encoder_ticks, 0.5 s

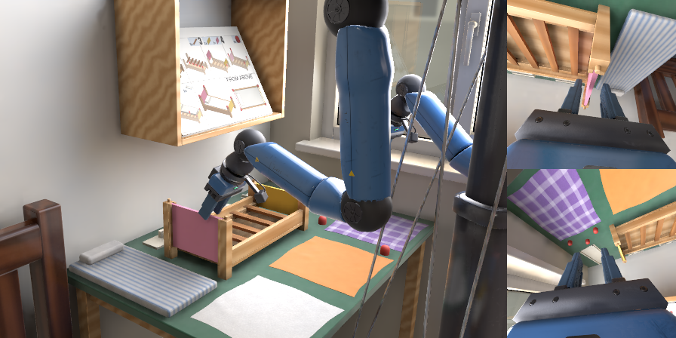R joints -15 -7 136 -1 -101 2, 434 -125 1013, 46 10 -88, -22 98 0, 36. L joints 22 -15 122 -4 -75 9, 421 370 912, 46 27 -85, -51 86 -1, 36. Torso joints 738. Base. Camera -739 779 1399, 87 -39 -29, -41 -91 2
1875,1968,3600,2032,895,2070,36,2296,1876,3441,1997,1190,2146,36,738,0,0,2048

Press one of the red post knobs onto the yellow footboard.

1855,1879,3563,2050,943,2053,36,2295,1890,3516,1995,1122,2140,36,738,0,0,2048
